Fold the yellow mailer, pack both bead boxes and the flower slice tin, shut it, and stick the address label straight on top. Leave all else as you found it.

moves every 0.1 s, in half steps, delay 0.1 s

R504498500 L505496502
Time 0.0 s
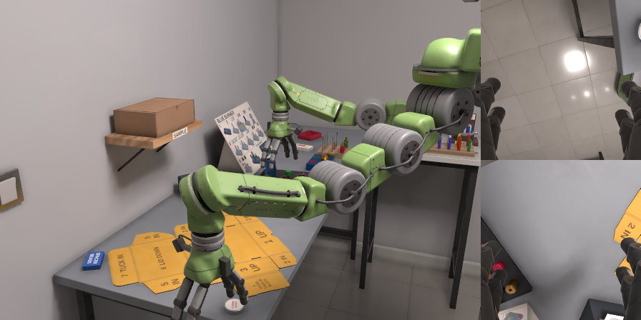C518 R531623620500600500434500425126t518426647i518574647m482574647r482426647e604577599 L482634425500600500566500575126t518574647i518426647m482426647r482574647e548585463

R504492500 L505492502
R506478499e497480499 L504478500e497478499
R506462499e497464499 L504462500e497462499
R506452499e497454499 L504448500e497452499
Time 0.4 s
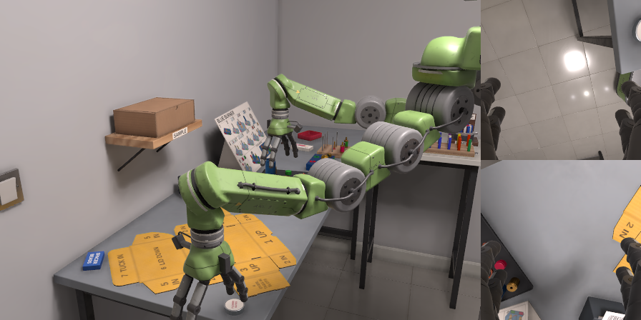C518 R531618620500600500434500425126t518426647i518574647m482574647r482426647e604573599 L482630424500600500566500575126t518574647i518426647m482426647r482574647e548581463

R506454499e497454499 L507452501e498456501
R506460499e497458499 L505458502e498458501
R504462500e497460499 L505462502e498458501
R504470500e499464498 L504468503e498460501
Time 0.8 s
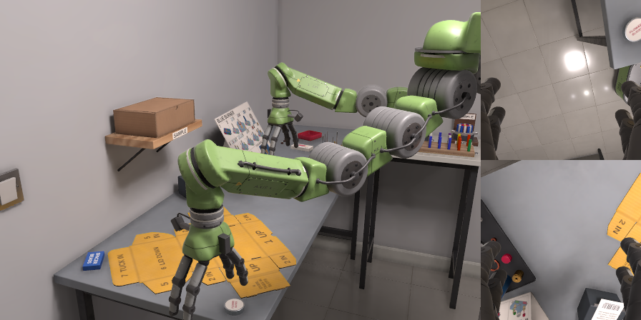C518 R532609620500600500434500425126t518426647i518574647m482574647r482426647e604564599 L482621424500600500566500575126t518574647i518426647m482426647r482574647e548573463

R504484500e499476498 L505484502e501474502
hold
hold
hold
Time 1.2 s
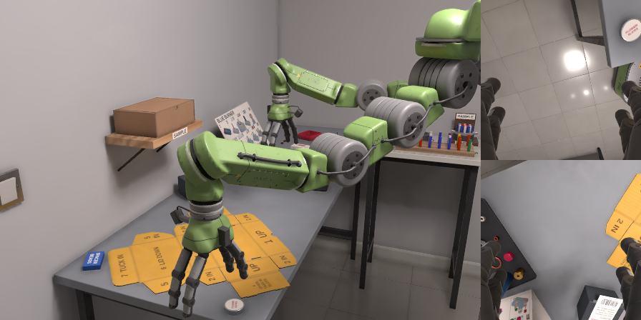C518 R531608620500600500434500425126t518426647i518574647m482574647r482426647e604562599 L482619425500600500566500575126t518574647i518426647m482426647r482574647e548570463

hold
B500501501
B498506510
L504496500 B493514526
B488523543
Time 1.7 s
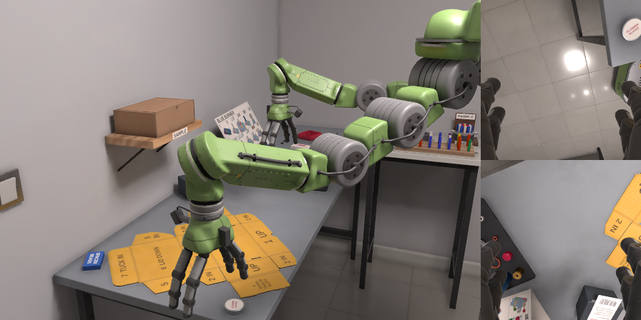C518 R529608617500600500436500423126t518426647i518574647m482574647r482426647e601562594 L484619420500600499564500577126t518574647i518426647m482426647r482574647e549570456

B485531555
B483536562
B482536563
B484532558
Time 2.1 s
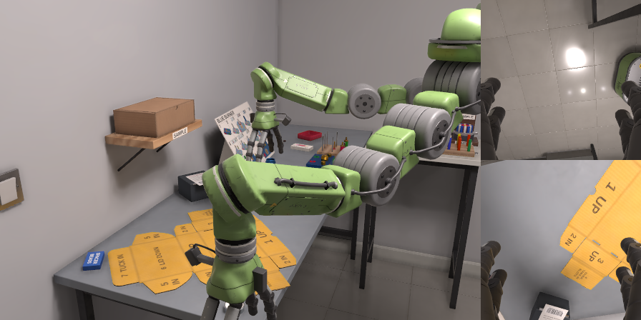C518 R512607577500600500449500414126t518426647i518574647m482574647r482426647e586562566 L501620375500600500551500586126t518574647i518426647m482426647r482574647e560569421

B488526547
B492517531
B496506513
hold
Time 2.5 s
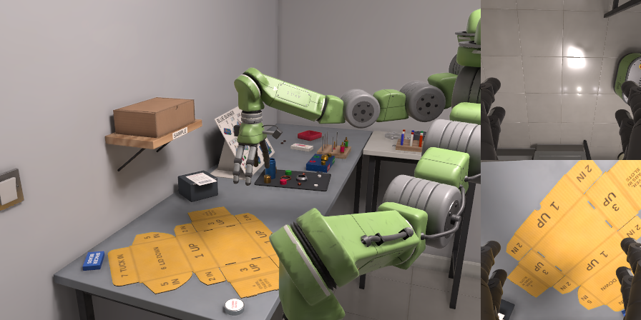C518 R505607547500600501460501408126t518426647i518574647m482574647r482426647e581562551 L518620345500600501540499592126t518574647i518426647m482426647r482574647e569571404

hold
hold
hold
hold
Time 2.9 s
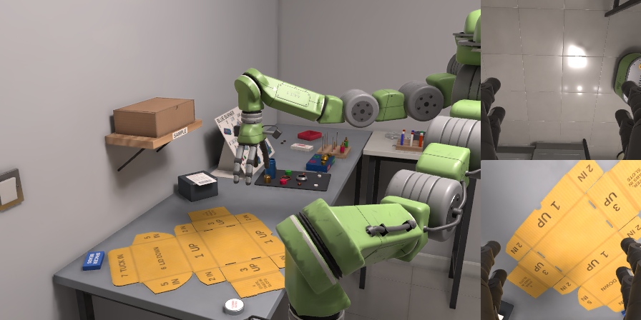C518 R505608550500600500460500408126t518426647i518574647m482574647r482426647e581562551 L517619349500600500540500592126t518574647i518426647m482426647r482574647e569570404

hold
hold
hold
hold
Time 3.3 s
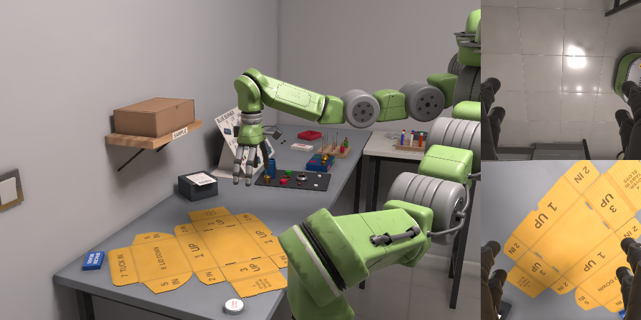C518 R505607548500600500460500408126t518426647i518574647m482574647r482426647e581562551 L518620346500600500540500592126t518574647i518426647m482426647r482574647e569570404

R504534507519484506500t500503500i500497500m500497500r500503500 L463498525486532494500
R503570505537470511500t500508500i500492500m500492500r500508500 L422504541471566486500
R500584504545464514500t500512500i500488500m500488500r500512500 L402506551462578483500
R498576505546462513500t500511500i500489500m500489500r500511500 L401500553462578483500
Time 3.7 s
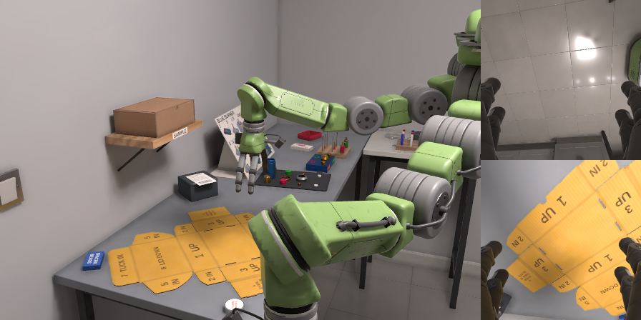C518 R505617550494598517473514405120t518432647i518568647m482568647r482432647e585573545 L507620352505599486566508575126t518574647i518426647m482426647r482574647e560571413

R501566506546460513500t500508500i500489500m500489500r500511500 L402492560462578483500
R503554505546460515500t500506500i500489500m500489500r500511500 L404486563461576484500
R504544504546460515500t500505500i500489500m500489500r500511500 L406480567461576484500
R506536504546458515500t500505500i500489500m500489500r500511500 L407474569460574482500
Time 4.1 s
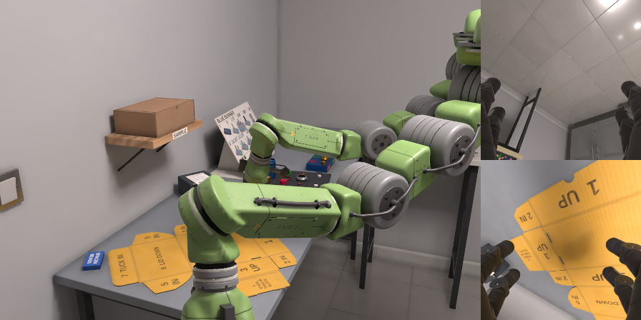C518 R503631552476587544498545411095t518443647i518554647m482554647r482446647e595588539 L484619364500590456597511523126t518574647i518426647m482426647r482574647e552574428

R504528503546458515500t500507500i500489500m500489500r500511500 L406470571457574481500
R504522503546458515500t500508500i500489500m500489500r500511500 L407468573454572480500
R505512502547458514500t500509500i500496500m500496500r500504500 L409464574454570480500
R507504501547458514500t500509500i500495500m500495500r500505500 L417460575452568479500
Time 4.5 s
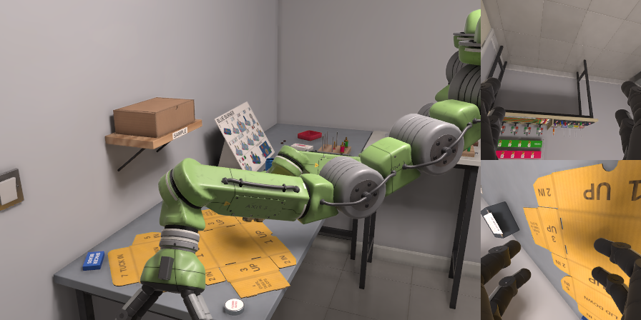C518 R503636553452565559517573433074t518451647i518541647m482541647r482459647e609602538 L463612378482573434594494467126t518574647i518426647m482426647r482574647e548575443

R509496500549458514500t500509500 L422454572446566477500
R512490501549460514500t500500499i500494499m500494499r500506499 L426450570445564478500
R516488501548458512500t500509499i500482497m500482497r500518497 L431450568442560477500
R518488500549458509500t500502500i500498500m500498500r500502500 L435450563439558477500
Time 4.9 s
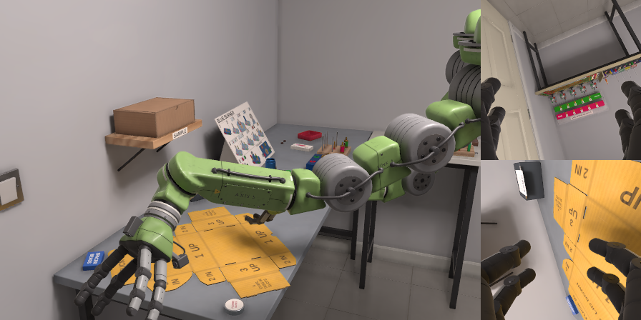C518 R503634552429538559525592471062t518459647i518536647m482536647r482464647e624612541 L444602394458550424565459436126t518574647i518426647m482426647r482574647e547578453

R521490501552458506500i500504500m500504500r500496500 L441450556438556475500
R522494500552458501500 L447448551436552474500
R528498502550460498500 L455452540432546476500
R530500507551462495500 L462456532429544475500
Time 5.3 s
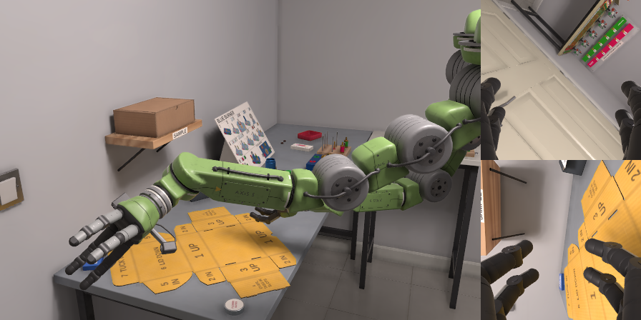C518 R507632551412518543526595515059t518462647i518536646m482536646r482464646e639618547 L430590406435525428528420447126t518574647i518426647m482426647r482574647e548581457

R534500510552464497500 L469460524427540474500
R536498514553466498500 L477462516425536475500
R537494515553468498500 L483466511423532476500
R538490519553470498500 L486470507423530476500
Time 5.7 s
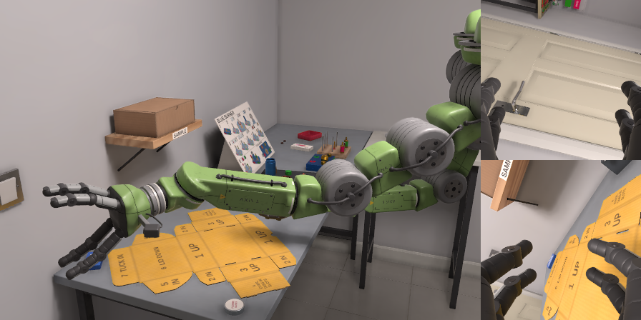C518 R514632553403508523520580556060t518462647i518537646m482537646r482463646e652620552 L422581412419503442500400494126t518574647i518426647m482426647r482574647e551584455

R539488521554472500500 L490474507421528476500
R539486521553474503500 L496480506420524479500
R539484521554476505500 L500486509419524480500
R539484521552476506500 L503492514419524480500
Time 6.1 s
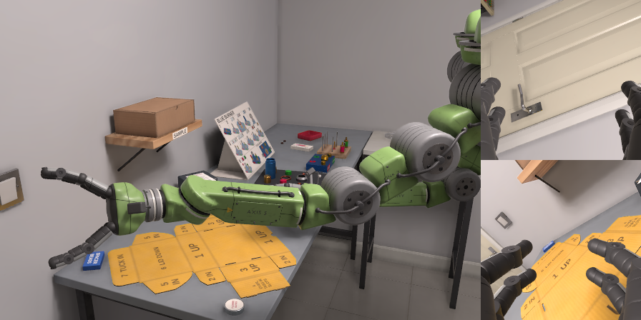C518 R522630556400503505506551586060t518462647i518537646m482537646r482463646e662618553 L419577415408489462488416553126t518574647i518426647m482426647r482574647e553586450

R539488521553476503500 L504502527417524481500
R540494518553476498500 L506512539418526483500
R537502515552478497500 L508526552421528481500
R537508515552478497500 L511536562422530478500
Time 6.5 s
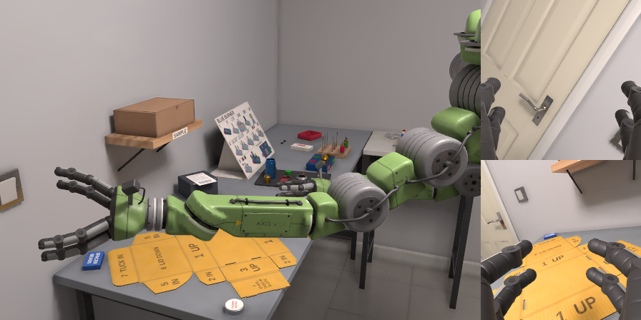C518 R530628560401504488489513599060t518462647i518537646m482537646r482463646e668615551 L418579422402487487493464593126t518574647i518426647m482426647r482574647e556588447

R537512515551476495500e505488491 L511550572424532477500
R538516517549476491500 L514560582424534477500
R536520518548476489500 L517568592426536476500
R536524518547476488500 L519578598429538475500
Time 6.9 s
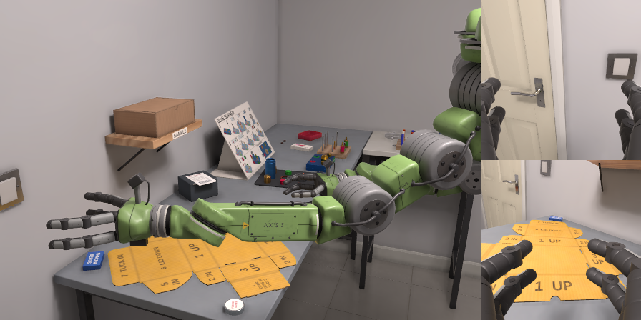C518 R538632563405516475472477593060t518462647i518537646m482537646r482463646e668612549 L420592439401505514515521597126t518574647i518426647m482426647r482574647e558589448

R533520517544474489500 L527580600434538475500
R531514514541474493500 L534580599437538476500
R530508512540472496500 L538578599439538477500
R532508511540472496500 L542574598441538476500
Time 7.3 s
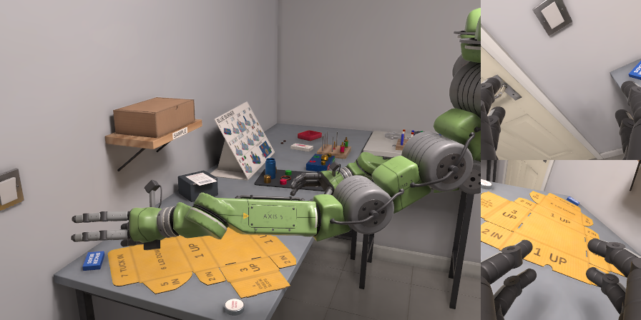C518 R545636565412532465453451574060t518462647i518537646m482537646r482463646e667612549 L426611461411534531546558567126t518574647i518426647m482426647r482574647e559591454

R532506511538470497500 L548574597442538477500
R532504511537468497500 L553572599443540479500
R530502512538468499500 L560566600443542479500
R531502514538466499500 L568560600444546481500
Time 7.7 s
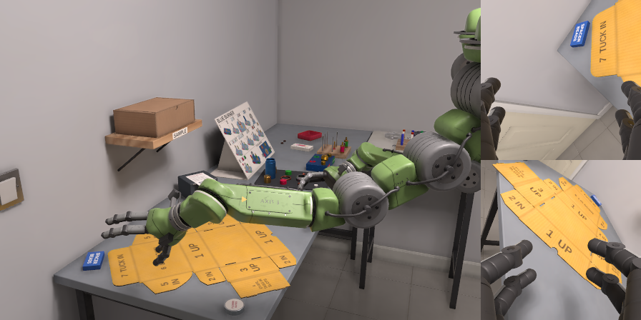C518 R551638568421545458439435544060t518462647i518537646m482537646r482463646e664612550 L437628482429562534569569521126t518574647i518426647m482426647r482574647e560591463

R532504515538464499500 L572554600443548484500
R534504514538464499500 L577554600443548484500
R536502518539462498500 L582542598441552485500
R538500523539458498500 L592536595437556485500
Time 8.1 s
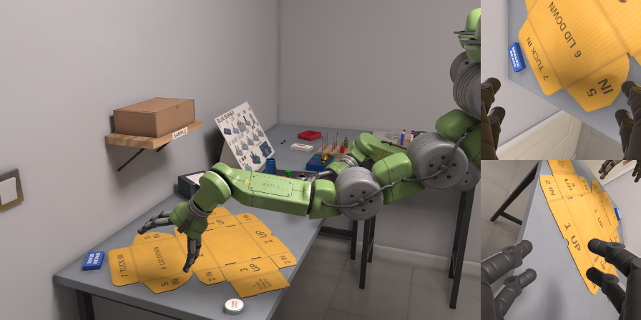C518 R559640571434559454431427507060t518462647i518537646m482537646r482463646e660611553 L454641503448582524574557466126t518574647i518426647m482426647r482574647e563592475

R541500529541456497500 L596526591436556487500
R543500532541456497500 L599516587435556490500
R545496536541454497500 L600508580433556491500
R542496535538456497500 L593500570438550493500
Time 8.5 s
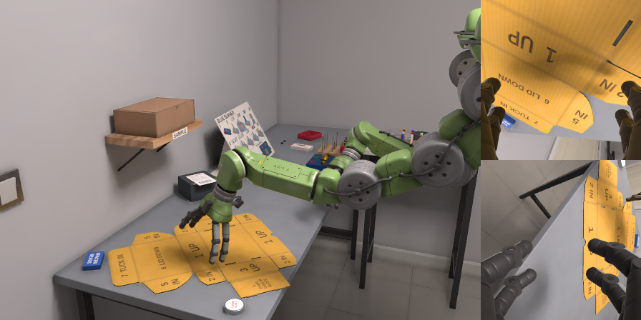C518 R568640577450574455436433463060t518462647i518537646m482537646r482463646e656609556 L475647522460592499552522418126t518574647i518426647m482426647r482574647e570593490

R527498522523472497500 L559500542462530494500
R510498506508490498500 L522500513
L502500499499502498500
hold
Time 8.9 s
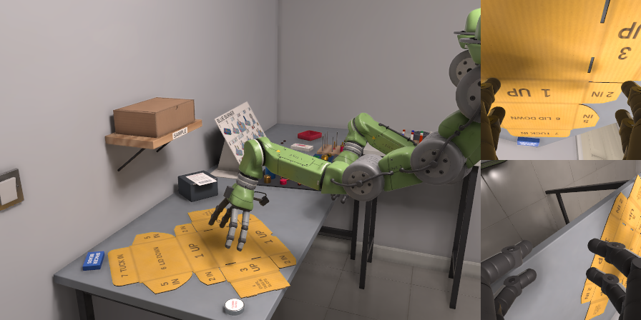C518 R573640582458580458443441443060t518462647i518537646m482537646r482463646e655608558 L485647529461591485536499407126t518574647i518426647m482426647r482574647e573593495

hold
hold
hold
L504496498
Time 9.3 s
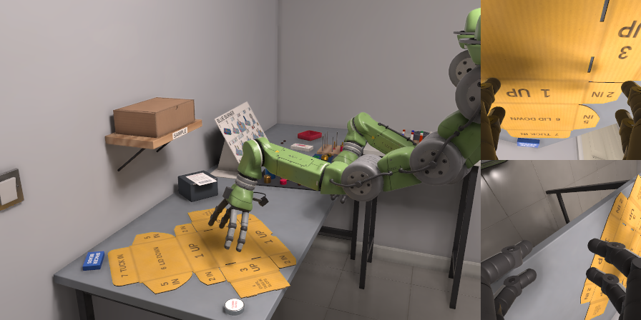C518 R573640581458581458443441443060t518462647i518537646m482537646r482463646e655608558 L485647529462591485535500407126t518574647i518426647m482426647r482574647e573593495

R503498496 L505496497
hold
hold
hold
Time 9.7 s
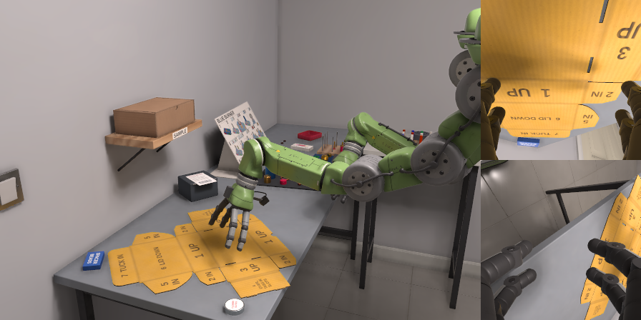C518 R573640581458581458443441443060t518462647i518537646m482537646r482463646e655608557 L485647529462591485536500407126t518574647i518426647m482426647r482574647e573593495

hold
R501502488 L502524499
R500504478500502500500 L502550499
R497506472 L503554496502500499500
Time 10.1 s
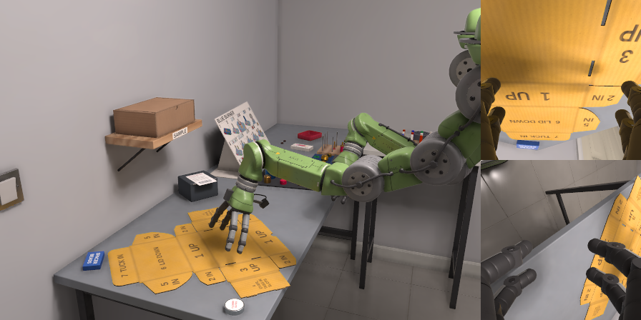C518 R573641579458581458442441444060t518462647i518537646m482537646r482463646e656609556 L485652529462591485536499407126t518574647i518426647m482426647r482574647e573594495

R497506472 L503542496
R497506472 L503530496
R497506472498502501500 L504524498
R497506472 L502518499
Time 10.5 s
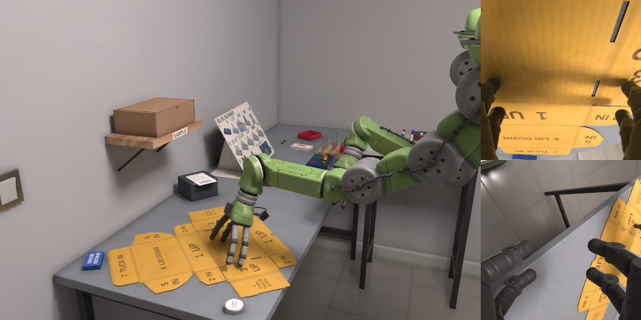C518 R572642573458580459442441444060t518462647i518537646m482537646r482463646e659609554 L485660528462591486536500407126t518574646i518426647m482426647r482574647e573595494

R498506474501502502500 L504516500500502500500
R497506475501502502500 L519518506503510492500
R496506473 L535518512504518485500t500498501
R496508473498502501500 L541518515505522482500t502497501
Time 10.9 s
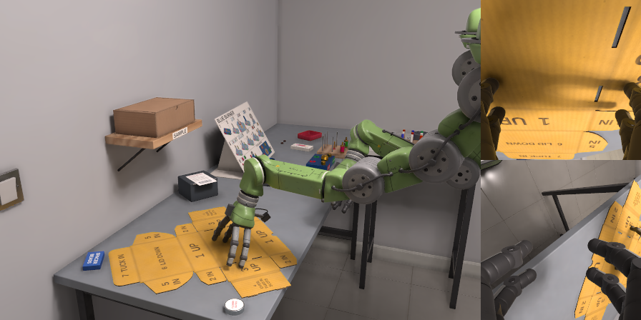C518 R571644568456580459442440445060t518462647i518537646m482537646r482463646e661610552 L488661530465593490530500404126t517577646i518423645m482426647r482574647e573595494

R496508473 L539518516505524482500i500503501
R497506475 L538518517503524483500t503494502i500505502
R498506474500502500500 L536518518503526483500
R498506474 L534518519501528484500t502492503i500507503
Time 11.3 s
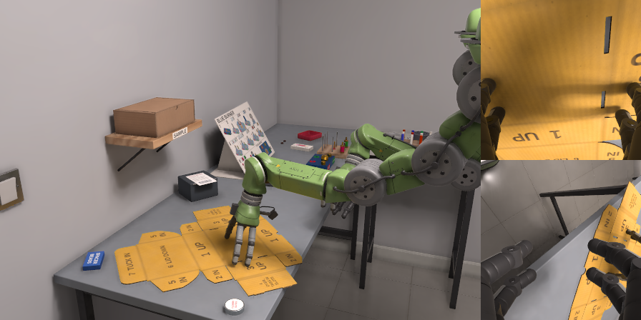C518 R570645562456580460441440446060t518462647i518537646m482537646r482463646e664611551 L495661535475597497512500401126t518579644i518422645m482426647r482574647e574595494

R497506475498502501500 L532518520501528484500t502490504i500508503
R495506476 L530520521499528485500i500509504
R497506475 L530520521499528485500t501488505i500509504
R497506475500502500500 L530522521499528485500t500487505i500510504
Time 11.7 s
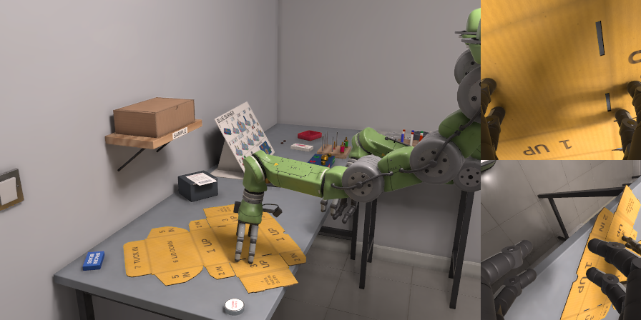C518 R569647556455580459441439447060t518462647i518537646m482537646r482463646e666611550 L500662539485599501493500400126t520579645i518422645m482426647r482574647e572593495

R497506475 L530522521498530487500t500487505i500510504
R496506473499502503500 L530522521496530488500t499486505i500511504
R496506473 L531524522496530488500t499485505
R497506475 L529524523496530487500t499485505i500512504
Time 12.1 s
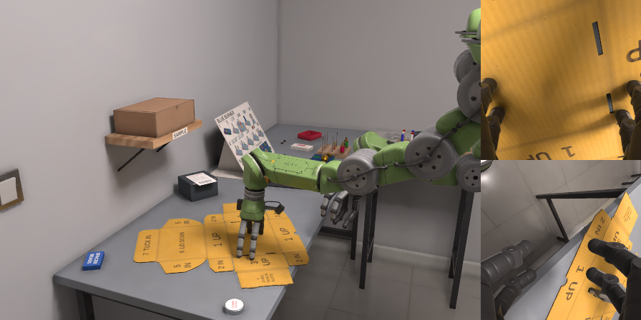C518 R568648551454579460440439448060t518462647i518537646m482537646r482463646e668611550 L504662544494600502473500404126t520577645i518423645m482426647r482574646e570589499

R497506477500502500500 L529524522496530488500t499485505
R497504486 L522524513498520492500t498485505i500512504
Lt498485505i500512504r500498501
Li500511504
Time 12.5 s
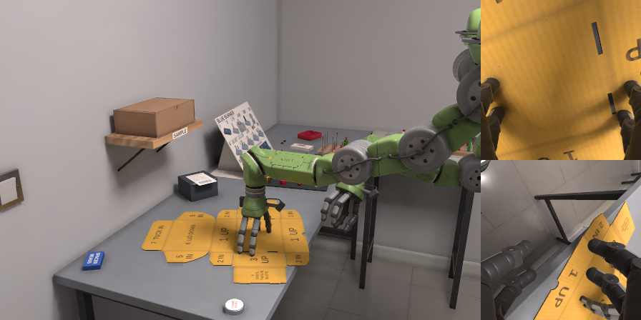C518 R567649547453579461440439449060t518462647i518537646m482537646r482463646e669611550 L507662548499600500461500408126t519575646i518426646m482426646r482576646e568585502

Lt499484505r500497501
Lt499484505
Li500511504r500497501
R496502502 Lr500496502
Li500512505
Lt498484505
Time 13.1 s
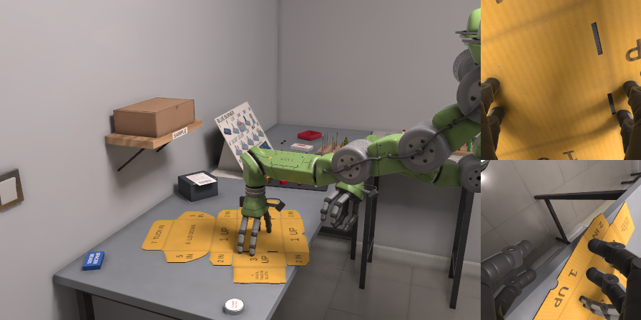C518 R567649548453579461440439449060t518462647i518537646m482537646r482463646e669612550 L507662548499600500461500408126t519575646i518425646m482426646r482575646e568585502

R498500501 Lt498483505
hold
Li500512504r500495502
R500500500 L512516496
R499500498 L512500496
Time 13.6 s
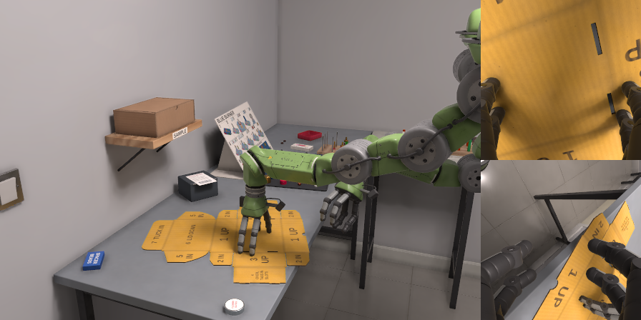C518 R567649548453579461440439449060t518462647i518537646m482537646r482463646e669612550 L507662548500600500461500408126t517573647i518426647m482426646r482574647e568585502

L504490496502496504500r500496501
L492488493504482512500t501490502i500508502r500498500
L484488490506472517500t501497500i500504500r500502499
R504498496 L481488489504468518500t501508498i500499499r500504499
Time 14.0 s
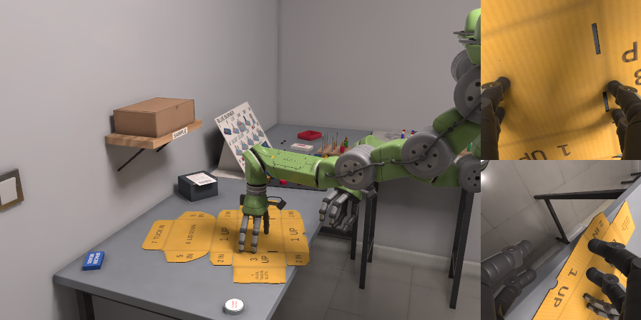C518 R567649548453579460440439449060t518462647i518537646m482537646r482463646e669612550 L505660547493600501472499404106t518559651i518437650m482426646r482571648e571589500

L479488490504466518500t501513496i500492497
L478488491505468520500t501512496i500490497
L483498493504476516500
L494514496502488508500t500503499i500495499
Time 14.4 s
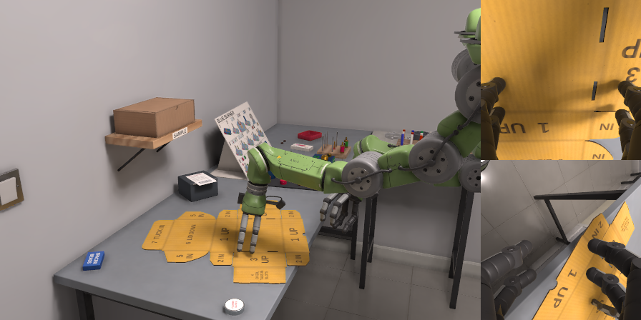C518 R567649547453579460440439449060t518462647i518537646m482537646r482463646e669612550 L500658545480598501494500400126t519572647i518428647m482426647r482574647e574592498

L499522498i500498499
L502526499
L502520499
hold
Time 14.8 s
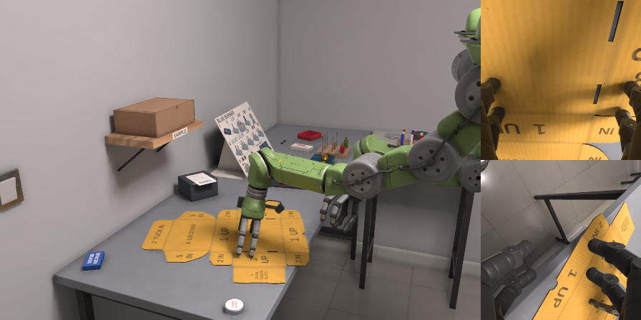C518 R567649547453579461440439449060t518462647i518537646m482537646r482463646e669611550 L500661545479598501496501400126t518576646i518426646m482426647r482574647e574592498

L509520496498504496500
L516520496499512489500t500498502
L522522496497518486500t500497502
L525522497497520486500t501496502
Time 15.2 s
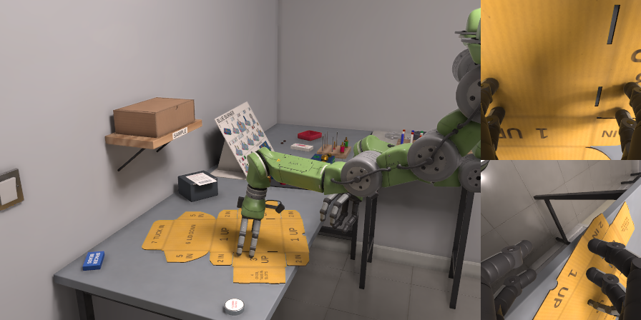C518 R567649547453579460440439449060t518462647i518537646m482537646r482463646e669612550 L501662546484599501490500401126t517576646i518423645m482426647r482574647e572591499

L527522496500522487500i500503502
L525522497498522487500t502495502i500505503
L521522498498522487500t502493503
L522522500498522487500i500507504
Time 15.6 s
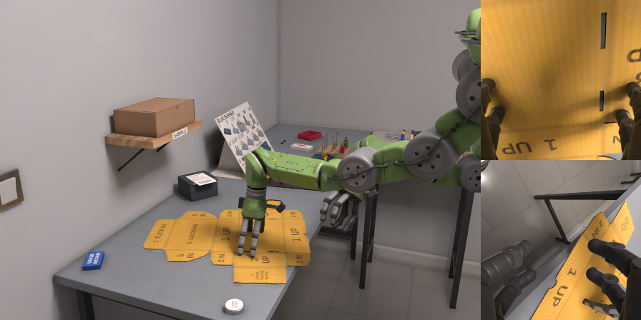C518 R567649547453579461440439449060t518462647i518537646m482537646r482463646e669612550 L505662546493600502475500403126t519578645i518422645m482426647r482575647e570588500

L521522501497524490500t501492503i500508503
L521524501497524490500t500491503i500509503r500499500
L518524500497520490500i500509503
Lt499490503i500509503r500497500
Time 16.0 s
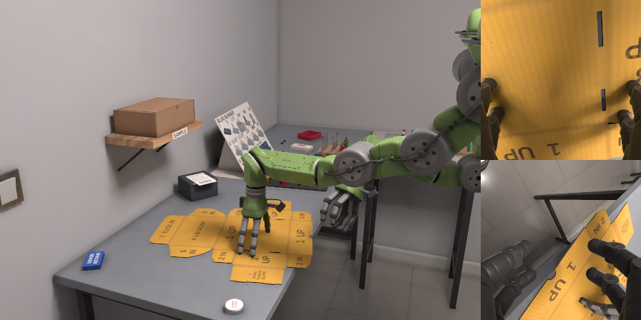C518 R567649547453579461440439449060t518462647i518537646m482537646r482463646e669612550 L507662547499600501463500407126t520577645i518423646m482425646r482576646e568585502

Li500509504r500497501
Lt498489504i500510504
Lm500502501r500496502
R503500505500496500500 L512514496t498488504i500511504
R510500511500492500500 L512498496t498488504r500495502
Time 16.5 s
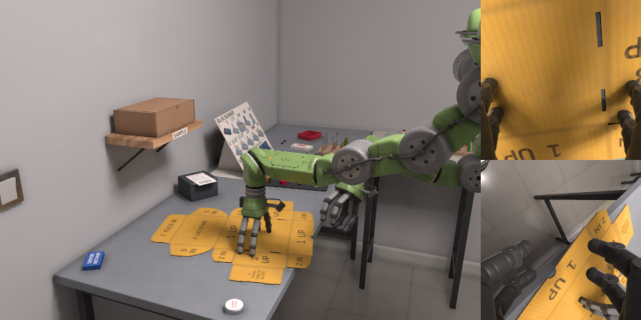C518 R567649547453579460440439448060t518462647i518537646m482537646r482463646e669612550 L507662547499600500462500407126t519576646i518424646m482425646r482576646e568585502

R514498515498488501500 L506488495501498502500i500511504
R519498515500486500500 L495484494504484512500m500502501
R516498510500488500500 L488484493506474517500t500498501i500504501m500501500r500501500
R511498504 L486484494506472517500t500506498i500495498m500499500
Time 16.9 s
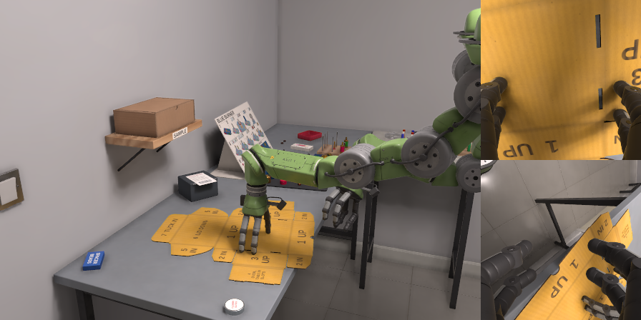C518 R570649551457579456445439444060t518462647i518537646m482537646r482463646e668611550 L506660547494600501469500405115t518565649i518434650m482427647r482572647e572589499

L488494495504478513500t501508497i500492497r500502499
L495512498
L499526498499498503500t501504499
L500526500i500498499
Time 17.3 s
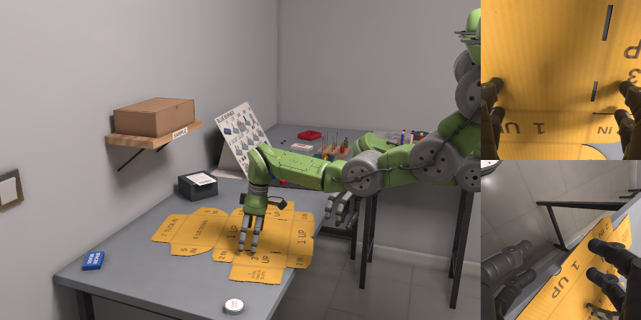C518 R571649551458579455446438443060t518462647i518537646m482537646r482463646e668611550 L504661546487599503481500402126t518573647i518428647m482425647r482573647e573591498

L502520499500500500500
hold
L510522493498502496500t499499500i500499500
L521522492498506492500e504514496
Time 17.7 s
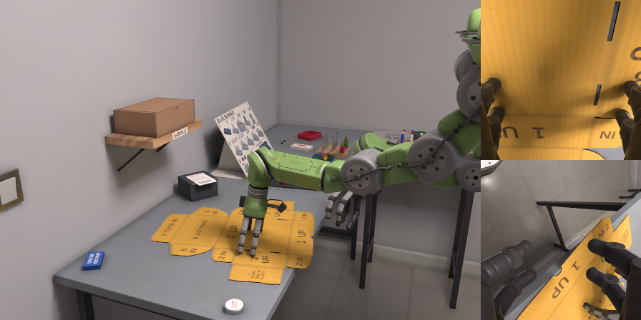C518 R571649551458579455446438443060t518462647i518537646m482537646r482463646e667611550 L503661547486599503482500402126t519575646i518426646m482425647r482574646e572590499

L530524489496510488500t500498501e506514495
L534524488498512487500e506510495
L538524486497514486500i500503501e504508496
L538524486497514486500t501496502
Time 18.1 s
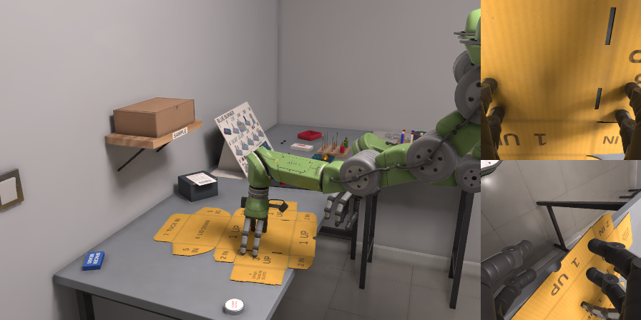C518 R570649551458579455446438443060t518462647i518537646m482537646r482463646e668611550 L508662546494600502475500403126t517577645i518423646m482425647r482574646e573591499

L531524487496510488500t501495502i500504502m500501500
Lt502494502i500504502
Li500505502r500500501
Lt502494502i500506502
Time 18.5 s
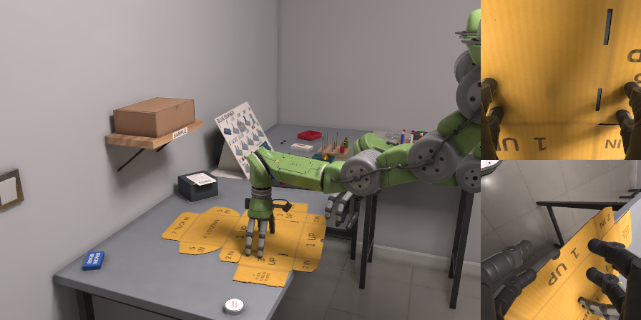C518 R571649551458579455446438443060t518462647i518537646m482537646r482463646e667612550 L511662545499600500471500404126t518576646i518423646m482425646r482574646e573591499

Lr500499501
Lt501493503i500506503m500502501
Li500507503
R501500497 Lt501493503m500503501
Lt501492503i500508503
R501500497
Li500509503
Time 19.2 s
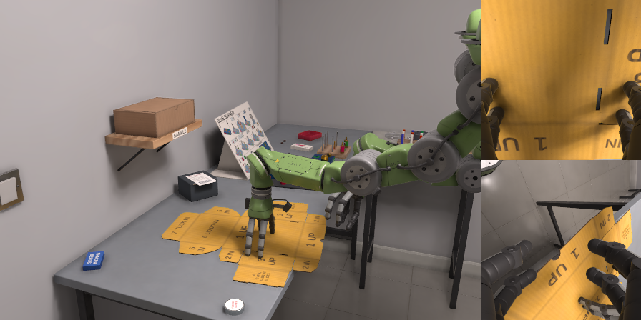C518 R571649551458579455446438443060t518462647i518537646m482537646r482463646e668612550 L511662545499600500470500404126t518576646i518424646m482425646r482575647e573591499

Lm500503501
R498502501 Lt501491503
R489518510496500504500 Li500510504r500498501
R483534520492504511500 Lt501490503
R487540518486510516500 Lm500504502
R496542511483518520500 Li500511504
